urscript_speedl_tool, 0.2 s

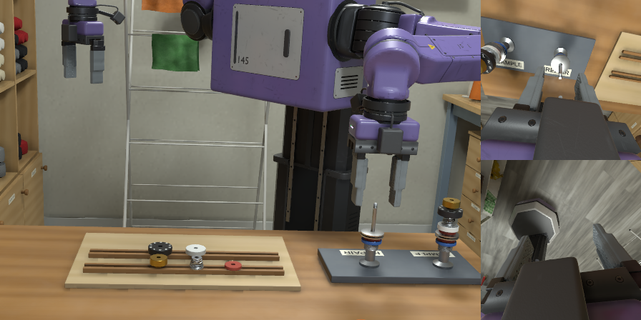R -349 201 1490, 0 100 0, -74 0 68, 94. L 224 293 957, 0 100 0, -100 0 -7, 48. Base. Camera 420, 1 25 97, 100 -5 0

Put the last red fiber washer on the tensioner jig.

speedl(in_tool([0.000, 0.000, 0.000, 0.00, 0.00, 0.00]), a=5) # right
rq_move(0) # right
speedl(in_tool([0.019, 0.161, -0.031, 0.00, 0.00, 0.00]), a=5) # left
rq_move(124) # left
set_base([0.000, 0.000, 0.00])
